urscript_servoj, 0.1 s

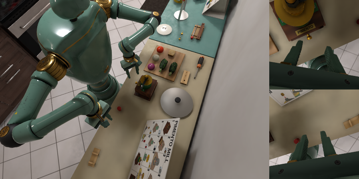R joints 112 78 -91 131 -126 111 23, 393 -334 238, 24 -2 -97, -11 -99 -1, 30. L joints 82 23 -84 129 -150 110 32, 356 14 138, 21 -19 -96, -58 -82 4, 52. Torso joints 341. Base. Camera 618 -411 940, -23 37 -90, 90 44 -5
servoj([1.9543, 1.3642, -1.5968, 2.2856, -2.2012, 1.9290, 0.4031]) # right
rq_move(186) # right
servoj([1.4352, 0.4068, -1.4601, 2.2446, -2.6266, 1.9237, 0.5602]) # left
rq_move(135) # left
set_torso([0.341])
set_base([0.000, 0.000, 0.0000])

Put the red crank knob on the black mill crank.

servoj([1.9649, 1.3938, -1.6043, 2.2671, -2.2191, 1.9554, 0.3674]) # right
servoj([1.4529, 0.2493, -1.5466, 2.1278, -2.6243, 1.8003, 0.5705]) # left
set_base([0.000, 0.000, 0.0003])
